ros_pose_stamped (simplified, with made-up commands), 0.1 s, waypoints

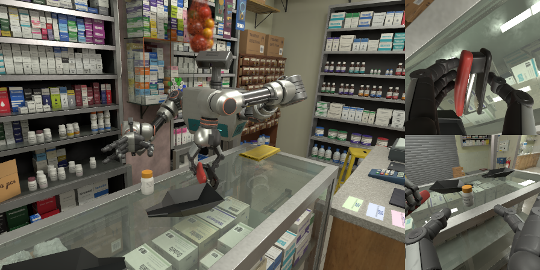R 746 87 1156, 60 79 -12, 79 -61 0, 74, tips 0 -47 145, 23 102 130, 0 44 146, -23 103 129. L 627 294 1119, 5 -4 -100, -70 71 -6, 47, tips 0 32 144, 23 -29 146, 0 -34 147, -23 -37 147. Base. Camera 1328 718 1465, -82 -51 -27, -54 84 3
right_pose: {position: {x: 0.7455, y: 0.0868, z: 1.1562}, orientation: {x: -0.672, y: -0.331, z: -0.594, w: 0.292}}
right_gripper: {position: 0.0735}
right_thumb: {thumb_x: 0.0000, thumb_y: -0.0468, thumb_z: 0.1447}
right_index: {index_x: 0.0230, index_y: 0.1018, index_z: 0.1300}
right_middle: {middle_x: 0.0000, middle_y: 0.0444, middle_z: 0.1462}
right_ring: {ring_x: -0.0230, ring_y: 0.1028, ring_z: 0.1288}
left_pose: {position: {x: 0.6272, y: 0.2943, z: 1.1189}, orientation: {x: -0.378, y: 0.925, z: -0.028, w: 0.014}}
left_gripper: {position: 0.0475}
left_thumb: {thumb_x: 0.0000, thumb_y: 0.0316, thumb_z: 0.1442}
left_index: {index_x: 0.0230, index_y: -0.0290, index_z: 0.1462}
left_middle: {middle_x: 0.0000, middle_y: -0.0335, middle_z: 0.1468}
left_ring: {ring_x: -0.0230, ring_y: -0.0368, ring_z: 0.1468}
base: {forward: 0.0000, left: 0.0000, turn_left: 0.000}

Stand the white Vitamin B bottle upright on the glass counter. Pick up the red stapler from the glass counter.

right_pose: {position: {x: 0.7451, y: 0.0870, z: 1.1563}, orientation: {x: -0.673, y: -0.330, z: -0.595, w: 0.290}}
right_gripper: {position: 0.0737}
right_thumb: {thumb_x: 0.0000, thumb_y: -0.0470, thumb_z: 0.1446}
right_index: {index_x: 0.0230, index_y: 0.1034, index_z: 0.1292}
right_middle: {middle_x: 0.0000, middle_y: 0.0448, middle_z: 0.1462}
right_ring: {ring_x: -0.0230, ring_y: 0.1019, ring_z: 0.1290}
left_pose: {position: {x: 0.6250, y: 0.2970, z: 1.1215}, orientation: {x: -0.377, y: 0.923, z: -0.070, w: 0.030}}
left_gripper: {position: 0.0335}
left_thumb: {thumb_x: 0.0000, thumb_y: 0.0065, thumb_z: 0.1357}
left_index: {index_x: 0.0230, index_y: -0.0162, index_z: 0.1433}
left_middle: {middle_x: 0.0000, middle_y: -0.0157, middle_z: 0.1429}
left_ring: {ring_x: -0.0230, ring_y: -0.0183, ring_z: 0.1429}
base: {forward: -0.0004, left: 0.0001, turn_left: 0.000}
